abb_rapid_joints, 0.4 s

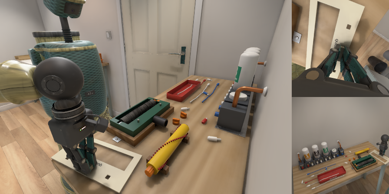R joints 112 54 76 114 104 89 39, 667 -229 27, 0 0 -100, 34 -94 0, 11. Torso joints 444. Camera 984 -297 335, -66 63 -41, 70 71 -3
MoveAbsJ [112.4,53.6,75.9,113.8,103.7,88.6,38.6], vmax, fine, tool0;
g_MoveTo 11.4;
Set_torso [443.9];

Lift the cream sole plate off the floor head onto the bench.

MoveAbsJ [112.3,53.5,75.7,113.9,103.5,88.3,38.7], vmax, fine, tool0;
g_MoveTo 33.6;
